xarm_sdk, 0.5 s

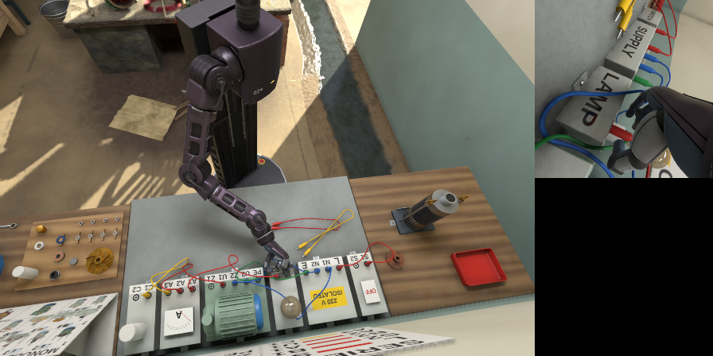R 559 -333 69, 60 -71 -37, 77 63 3, 22, tips 12 16 90, 13 64 91, 5 36 58, -9 35 51, -18 33 46. Base. Camera 598 -461 1026, -31 33 -89, 68 73 3
arm.set_servo_cartesian([558.6, -333.1, 68.6, 175.3, 68.0, 125.0])
arm.set_gripper_position(231)
arm.move_thumb(11.9, 15.7, 90.2)
arm.move_index(13.4, 64.2, 91.0)
arm.move_middle(5.5, 36.1, 58.5)
arm.move_ring(-8.6, 34.8, 51.0)
arm.move_little(-18.4, 32.9, 46.2)
base.move(0.0, 0.0, 0.0)

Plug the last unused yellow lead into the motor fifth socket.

arm.set_servo_cartesian([489.5, -302.4, 120.5, 159.0, 60.7, 88.7])
arm.set_gripper_position(220)
arm.move_thumb(13.5, 16.0, 90.4)
arm.move_index(13.3, 62.8, 91.2)
arm.move_middle(5.5, 36.4, 62.1)
arm.move_ring(-8.5, 33.8, 55.8)
arm.move_little(-17.9, 32.9, 48.3)
base.move(0.2, 0.2, 0.0)
